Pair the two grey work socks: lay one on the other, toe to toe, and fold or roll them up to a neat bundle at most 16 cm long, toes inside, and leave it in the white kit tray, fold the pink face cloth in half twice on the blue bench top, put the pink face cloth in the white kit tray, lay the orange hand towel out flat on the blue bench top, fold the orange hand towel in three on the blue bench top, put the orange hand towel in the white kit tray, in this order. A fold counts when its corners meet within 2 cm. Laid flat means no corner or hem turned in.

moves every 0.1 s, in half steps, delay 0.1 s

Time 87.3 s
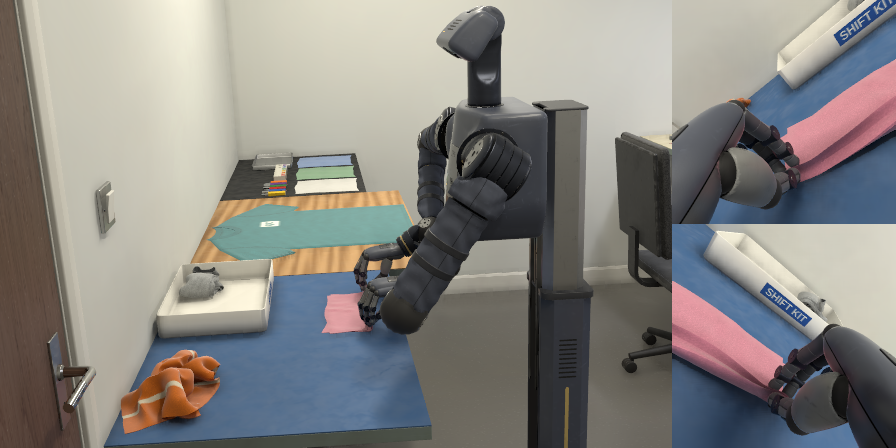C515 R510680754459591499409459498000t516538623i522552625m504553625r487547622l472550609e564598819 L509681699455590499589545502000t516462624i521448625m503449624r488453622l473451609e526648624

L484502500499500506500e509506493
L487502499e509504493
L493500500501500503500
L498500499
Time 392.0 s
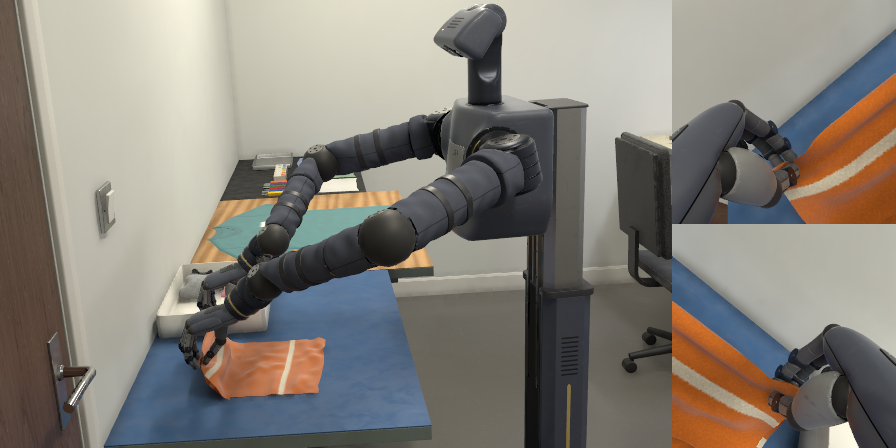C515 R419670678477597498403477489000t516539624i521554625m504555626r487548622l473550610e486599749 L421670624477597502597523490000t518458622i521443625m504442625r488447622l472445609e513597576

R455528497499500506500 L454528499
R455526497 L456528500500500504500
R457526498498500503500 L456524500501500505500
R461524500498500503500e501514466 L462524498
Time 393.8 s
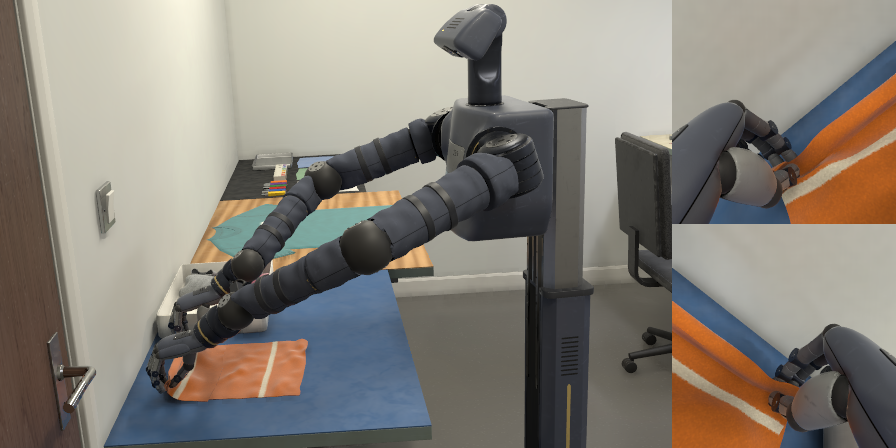C515 R405679678473596497404473489002t516539623i521555625m504557625r487554622l471556610e486604740 L406679623472596503596528490003t517459622i521442625m504440625r487442622l472440610e507603589

Rt499482502i500516501m500513501r501515499 Lt498518501m500489500
Rt500491501i500507500l502507499 Lt500509500i500494500m500495500r500492500l501493500
Rl501504499 Lt500503500
hold
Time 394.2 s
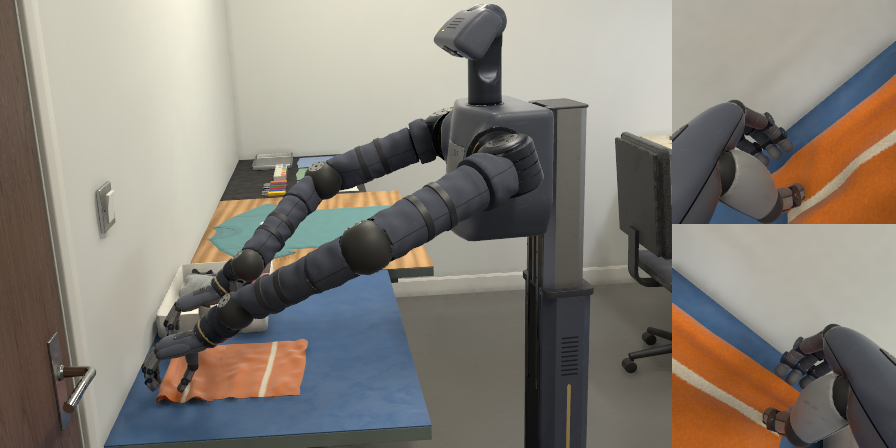C515 R405679678473596497404473489036t515521624i521572625m504571625r488573622l472573610e486604740 L406679623472596502596528490036t515478624i521428625m504427625r487428622l472426610e507603589

hold
hold
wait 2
R500482500t500496500i500504500m500504500r500504500l500504500 L500482500501500498500t500504500i500496500m500496500r500496500l500496499
R500462500501502498500 L500462500500500496500
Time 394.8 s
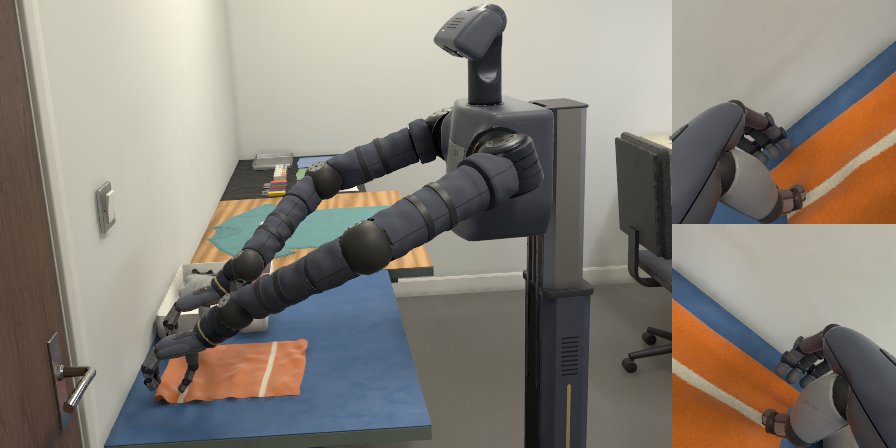C515 R405678678473596497404473489037t515521624i521573625m504573625r488574621l472576609e486604740 L406678623473596503596527490037t515479624i521427625m504427625r487426622l473425610e507602588

R508454502500502496500 L507454500499500495500
R522458501500500493500 L521458500500500493500e499450478
R547468502501502491500 L544470500499500490500e512456463
R571480502502504489500 L566482502498502487500e523470453
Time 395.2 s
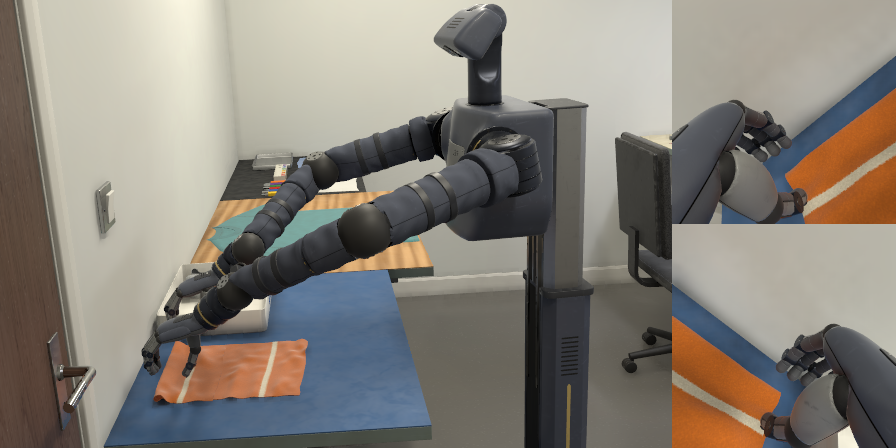C515 R410669678478597498403478490044t515517624i521576625m504576625r488577621l472579609e485598746 L411669623478598502597522490044t515482624i521423625m504424625r487423622l472421609e508592583

R582490502501504487500 L576490501498502487500e528476452
R583490500501504487500 L576488501500500488500e529476454
R583492500501502487500e501486526 L578490502501500487500e529478459
R581492501501502487500e501486522 L573490501498502487500e526478464
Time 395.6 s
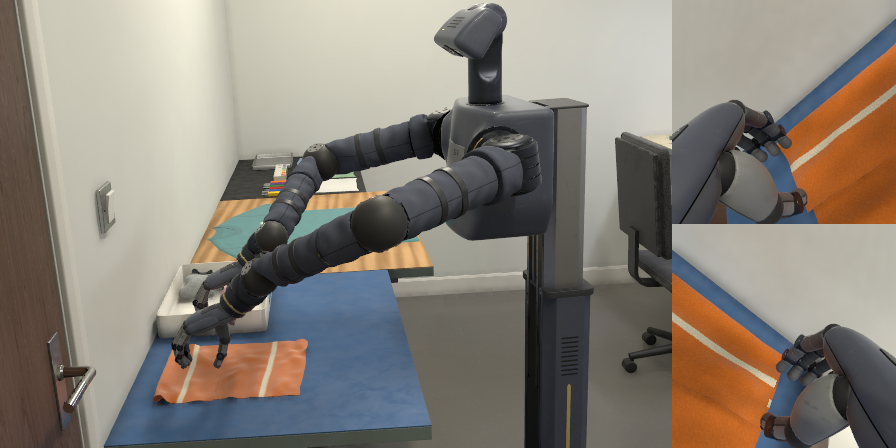C515 R429667678487599499401487493044t515517624i521576625m504576625r488577621l472579609e485595753 L428667624487599502599513490044t515482624i521423625m504424625r487423622l472421609e514588572

R568492503502504489500 L562494501497502489500
R552496503502502492500 L546496501499502490500
R527498502 L525496501
R507500500
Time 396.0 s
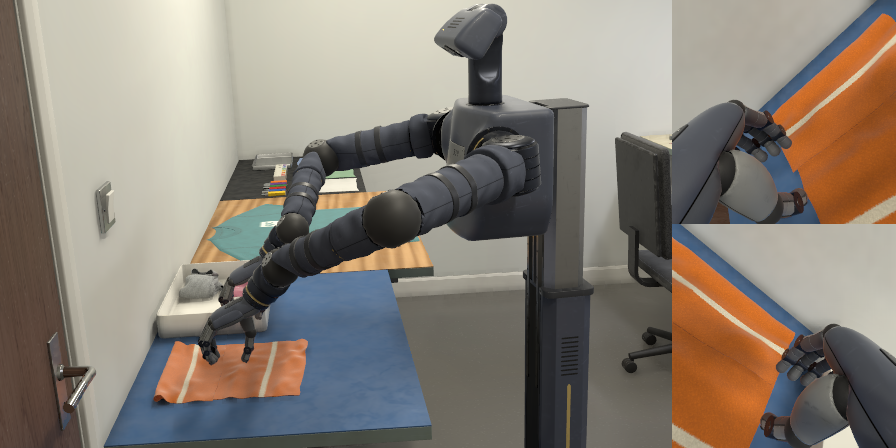C515 R440666679492600500401492494044t515517624i521576625m504576625r488577621l472579609e486594756 L439666624493600501599507488044t515482624i521423625m504424625r487423622l472421609e518585568

hold
hold
R496522500499502495500 L494522499499496497500t500499500r500502500l500502500
R489542498499504490500 L489542498500492493500t501494500i500503500m500501500
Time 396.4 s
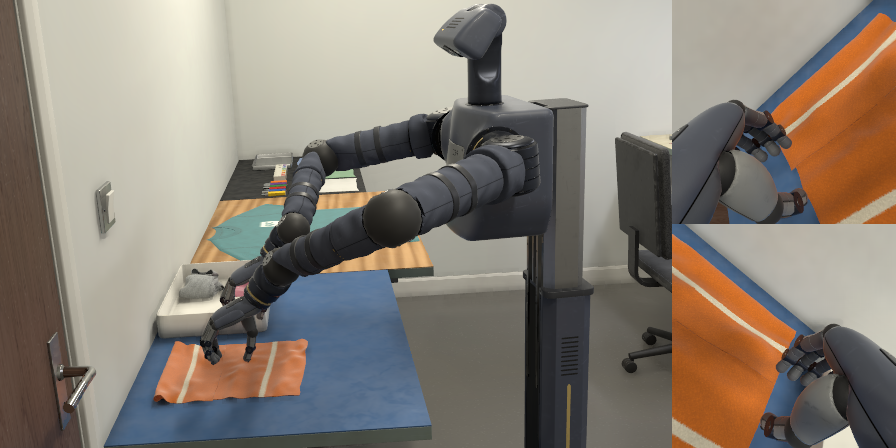C515 R440667679494600499400494495044t515517624i521576625m504576625r488577621l472579609e486595755 L438667624494600500599506489044t515482624i521423625m504424625r487423622l472422609e517586569

R487550499500506488500 L488550500501490491500t500498500i500502500m500502500
R488548500501504491500e500518479 L488548500500492493500t501494500i500503500
R496542500500502496500e500514484 L493542500t500502500i500501500
R498532499 L498534499498498499500
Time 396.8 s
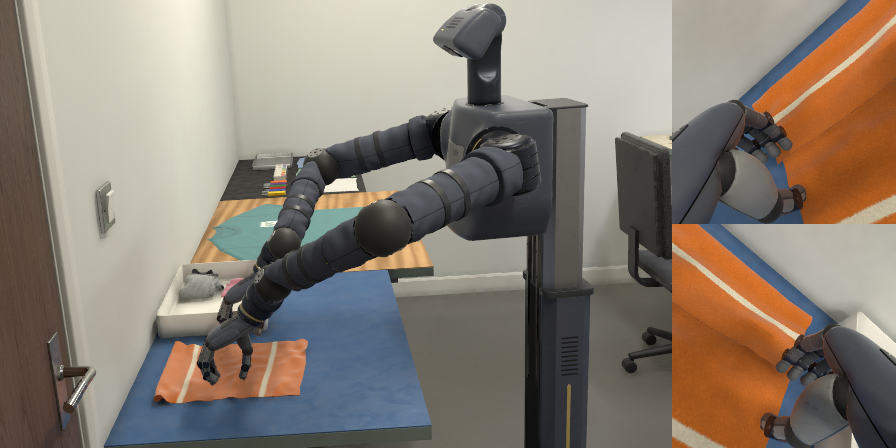C515 R438678679500600500400500498044t515517624i521576625m504576625r488577621l472579609e486599751 L436678624500600500600501495037t515478624i521426625m504425625r487425622l472423609e514592574

R500530500500500500500 L501530498i500499500e493512512
R499528502 L502528501
R502518501 L499518502
hold
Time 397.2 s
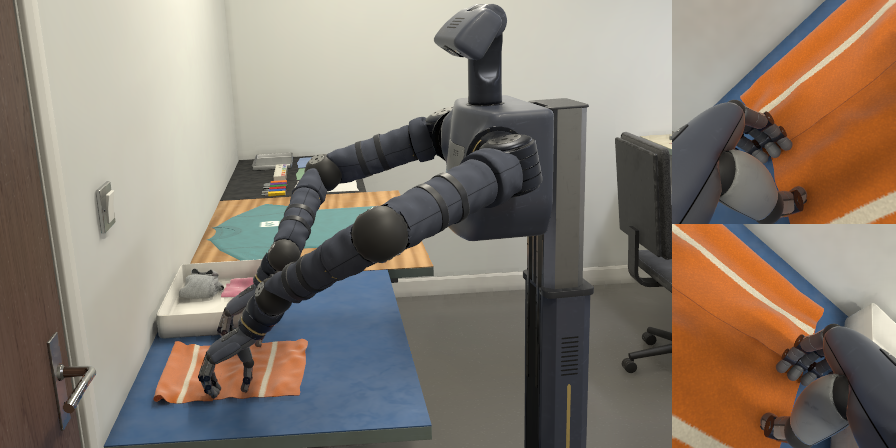C515 R438683679500600500400500498044t515517624i521576625m504576625r488577621l472579609e487602750 L436683624500600500600500495040t515481624i521426625m504426625r487425622l472423609e513594576

Rm500501500
R500502500
hold
hold
R500504500 L501504498
hold
Rm500501501 Lt500500501m500500501
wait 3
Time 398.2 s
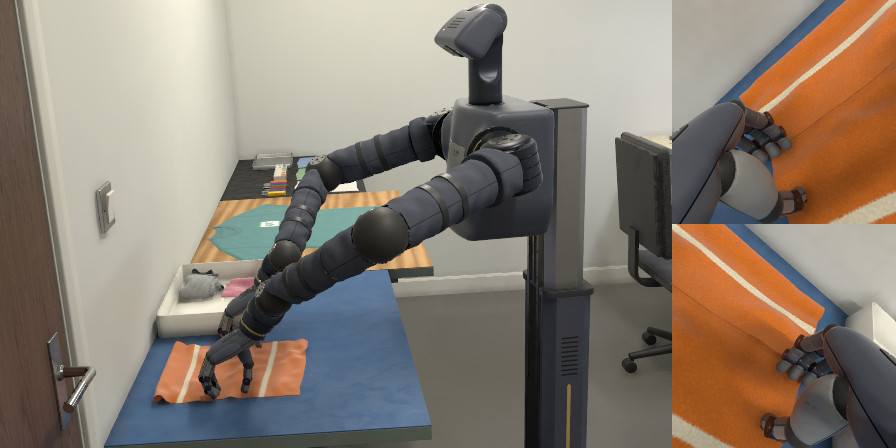C515 R438683679500600500400500498044t515517624i521576625m504576625r488577621l472579609e487602750 L436683624499600500600501495040t515480625i521425625m504426626r487425622l472423609e513594576

L500506500
Rt500502500i500499500m500499500r500498500l500498500 Lt500497500i500501500m500502500r500502500l500503500
Rt500510500i500490500m500490500r500490500l500489500 Lt500494500i500510500m500511500r500511500l500506500
Rt500512500i500488500m500488500r500488500l500487500 Lt500493499i500511500m500506499l500506500
Rt500508500i500492500m500492500r500493500l500493500 Lt500493500i500505500m500506500r500506500l500506500
Rt501507498i500497499m500499499r500495500l501496500 Lt500494500i500504500m500503500r500503500l500505500
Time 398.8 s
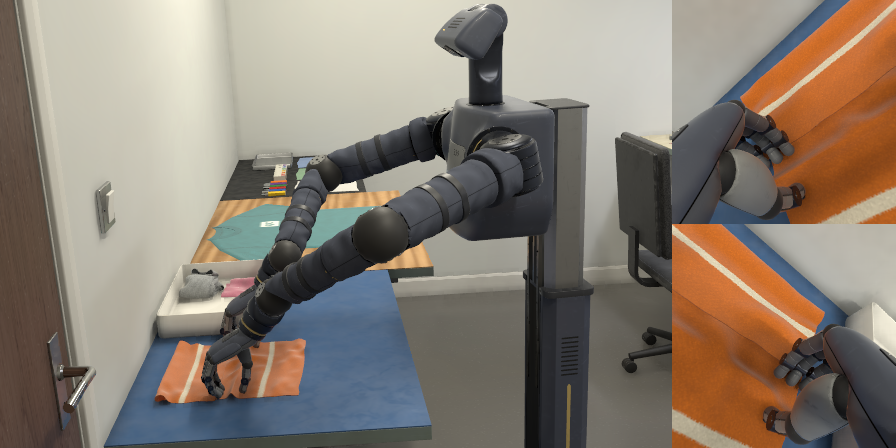C515 R438683679500600500400500498025t515526624i521566625m504566625r488566622l472567609e487602750 L436683624499600500600501495026t514475625i521435625m504433625r487435622l472430609e513594576

R497506501t501514496i499494498m500498499r500495500l500496500 Ll500504500
Rt502517495i499492498m500496499 Lt501495499i500504500m500501500r500506500l500507500
Lt502488497i500507498m500503499r500506500l500507500
Ri500495499 Lt502485496i500509498m500505499r500506500l500506500
